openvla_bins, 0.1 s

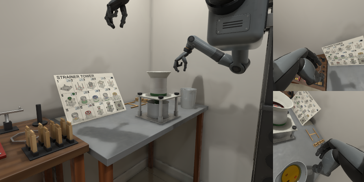R 342 -162 1205, 15 98 14, -93 9 34, 30, tips 17 24 124, 26 70 125, 6 70 124, -13 40 67. L -95 -322 766, 1 99 13, 99 1 -17, 26, tips 17 -25 123, 25 -67 125, 6 -68 124, -13 -40 66. Base. Camera 312, 0 -99 -15

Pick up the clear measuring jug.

131 138 137 138 133 128 79 128 128 128 128 128 128 128 128 128 128 128 128 128 128 128 128 128 128 68 128 128 128 128 128 128 128 128 128 128 128 128 128 128 128
